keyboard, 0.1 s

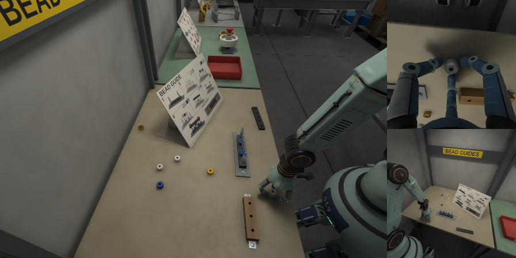R 295 684 339, 0 100 1, -51 0 -86, 38, tips 0 -26 147, 24 13 147, -23 14 147. Base. Camera 703, -1 71 70, 100 1 0

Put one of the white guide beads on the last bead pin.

> x9 thumb 0 1 0
